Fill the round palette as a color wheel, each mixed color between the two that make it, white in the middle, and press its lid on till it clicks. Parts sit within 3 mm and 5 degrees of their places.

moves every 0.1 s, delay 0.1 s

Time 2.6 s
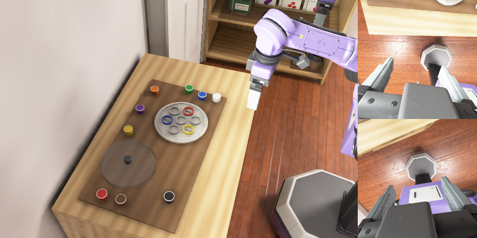C549 R617666499500600500545500589094e686654519 L556673422500600500545500589094e630657432

hold
R501499500
hold
hold
B500500507
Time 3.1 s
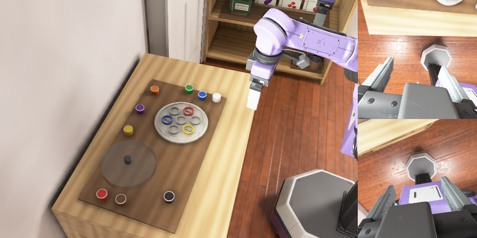C549 R617666499500600500545500589094e686654519 L556673422500600500545500589094e630657431

B500500518
B500500533
R500500498 L501500498 B500500546
L501500497 B500500558
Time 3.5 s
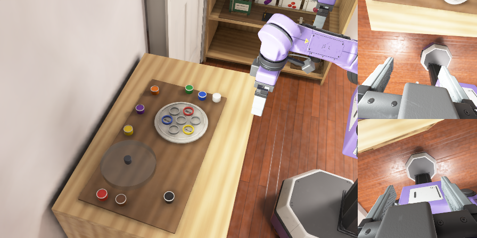C549 R615666494500600500540500592094e684654519 L559673414500600500540500592094e631657429

R500500498 B500500568
B500500575
B500500579
B500500581
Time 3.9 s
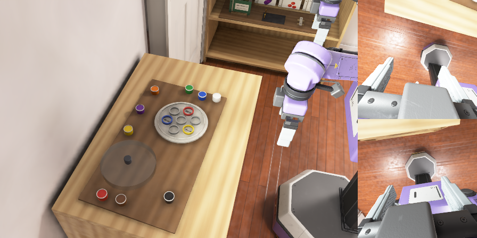C549 R610666477500600500522500598094e673654515 L570673387500600500521500598094e638657417

B500500582
R500500500 B500500580
B500500574
B500500566
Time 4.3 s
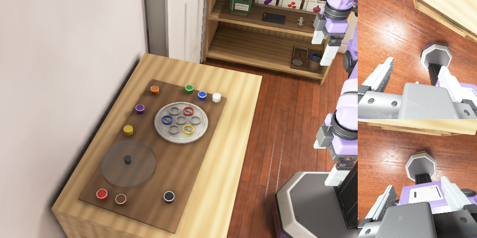C549 R608666457500600500499500600094e661654508 L590673360500600500499500600094e649657405

B500500557
B500500546
B500500533
R500499502 L499499501 B500500518
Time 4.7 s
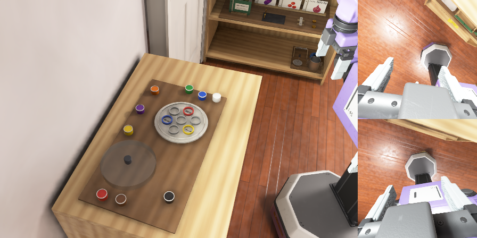C549 R610666443500600500484500599094e654654501 L606673345500600500484500599094e659657397

B503500506
L498499502 B512500500
R498500502 B527500499
B542500499
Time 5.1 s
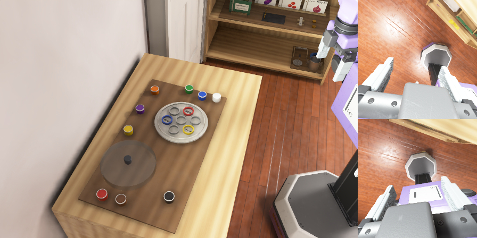C549 R609665442499600500482500598094e651654499 L607673343499600500482500598094e659657396

B554500499
L494503499 B562500499
B565500499
B563500499
